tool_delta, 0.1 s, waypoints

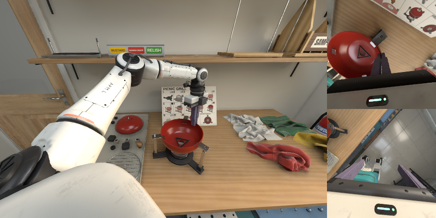R 308 125 -43, 0 100 0, 64 0 -77, 128. L 170 367 485, 5 100 -6, 80 0 60, 4. Base. Head 50 30. Camera 1383, 0 50 87, 100 0 0

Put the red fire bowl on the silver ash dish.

R499500500 L500500502501500500496 B501500500 E497500
